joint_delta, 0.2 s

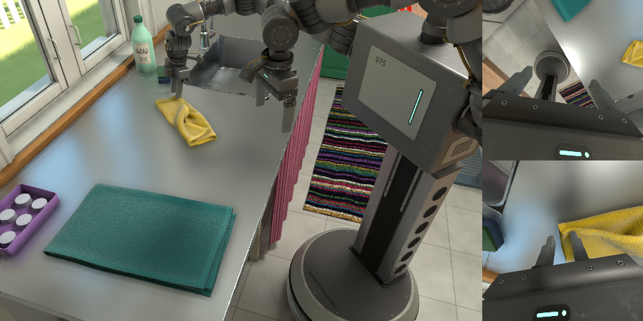R joints 108 66 -126 70 -67 10 88, 506 -656 38, 13 -5 -99, -12 99 -6, 30. L joints 149 -14 -131 90 -27 56 -154, 454 -59 299, 0 0 -100, 0 -100 0, 110. Torso joints 752. Camera 862 563 821, -34 -66 -67, -89 46 1

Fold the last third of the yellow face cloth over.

R545506503489450504474500 L500501500502500499500500
